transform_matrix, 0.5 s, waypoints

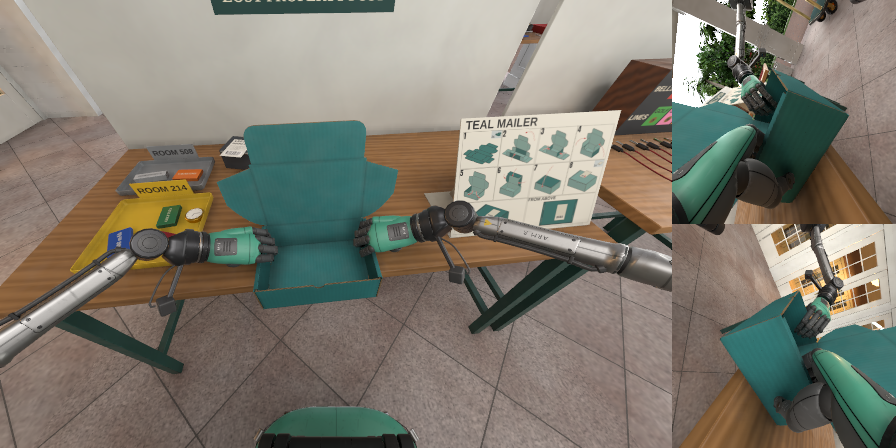R 491 -79 817, 43 29 -86, -25 95 19, 3, tips 16 41 122, 25 58 125, 3 58 124, -13 59 121, -28 61 109. L 462 171 818, 48 -22 -85, 4 97 -23, 3, tips 16 -40 122, 18 -58 124, 4 -58 125, -12 -59 122, -28 -62 109. Base. Head 0 39. Camera 144 0 1280, 68 0 -73, 0 -100 0
right matrix: -0.870 -0.249 0.426 0.491 -0.132 0.949 0.287 -0.079 -0.475 0.193 -0.858 0.817; gripper: 0.003; thumb: 0.016 0.041 0.122; index: 0.025 0.058 0.125; middle: 0.003 0.058 0.124; ring: -0.013 0.059 0.121; little: -0.028 0.061 0.109
left matrix: -0.876 0.037 0.481 0.462 -0.079 0.972 -0.220 0.171 -0.475 -0.231 -0.849 0.818; gripper: 0.003; thumb: 0.016 -0.040 0.122; index: 0.018 -0.058 0.124; middle: 0.004 -0.058 0.125; ring: -0.012 -0.059 0.122; little: -0.028 -0.062 0.109
base: 0.000 0.000 0.000
head: 0.002 0.682

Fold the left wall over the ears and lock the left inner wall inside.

right matrix: -0.875 -0.251 0.415 0.490 -0.134 0.948 0.290 -0.080 -0.466 0.198 -0.862 0.807; gripper: 0.000; thumb: 0.021 0.076 0.101; index: 0.019 0.036 0.115; middle: 0.004 0.047 0.119; ring: -0.012 0.053 0.119; little: -0.027 0.058 0.108
left matrix: -0.878 -0.009 0.478 0.464 -0.083 0.987 -0.134 0.172 -0.471 -0.157 -0.868 0.803; gripper: 0.000; thumb: 0.016 -0.054 0.117; index: 0.020 -0.048 0.121; middle: 0.004 -0.049 0.120; ring: -0.012 -0.053 0.119; little: -0.026 -0.061 0.109
